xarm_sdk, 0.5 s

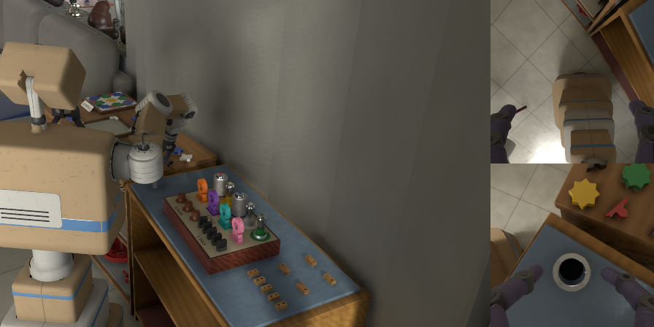R 569 -202 103, 19 34 -92, 88 -47 0, 66, tips 0 -42 146, 0 41 146. L 404 70 255, 0 0 -100, 0 -100 0, 126, tips 0 75 146, 0 -74 147. Base. Camera -1255 -582 1079, 89 2 -46, 5 -100 6
right.set_servo_cartesian([569.0, -202.1, 103.3, 180.0, -22.9, 61.7])
right.set_gripper_position(446)
right.move_thumb(0.0, -41.7, 145.8)
right.move_index(0.0, 41.1, 146.4)
left.set_servo_cartesian([404.0, 69.9, 254.6, -179.9, 0.1, 0.0])
left.set_gripper_position(850)
left.move_thumb(0.0, 74.5, 146.0)
left.move_index(0.0, -74.0, 146.6)
base.move(0.0, 0.0, 0.0)

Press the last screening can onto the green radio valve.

right.set_servo_cartesian([567.4, -202.4, 102.0, 180.0, -22.9, 61.6])
right.set_gripper_position(449)
right.move_thumb(0.0, -41.8, 145.8)
right.move_index(0.0, 41.9, 146.3)
left.set_servo_cartesian([403.9, 69.8, 254.5, -179.9, 0.1, 0.0])
base.move(-0.2, -0.1, 0.0)
